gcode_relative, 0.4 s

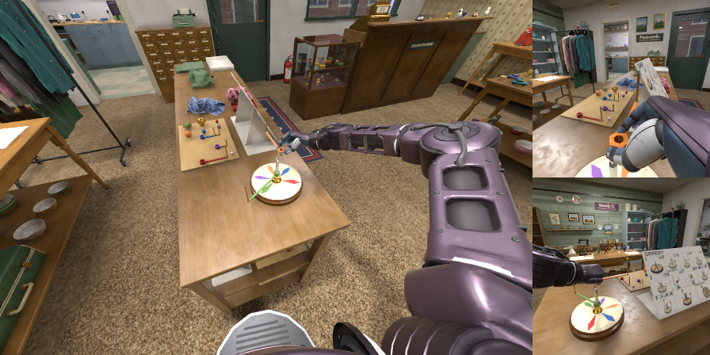R 623 -157 187, 0 71 -70, 97 18 18, 9, tips 13 25 104, 12 56 105, 5 37 53, -8 36 47, -18 35 43. Base. Head -10 47. Camera 130 -16 591, 67 -12 -73, -17 -98 0

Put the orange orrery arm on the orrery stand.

G91 G1 X-2.0 Y5.7 Z-7.9 A-1.5 B0.0 C-1.0 S0.0
M100 (base) -0.1 0.4 0.0
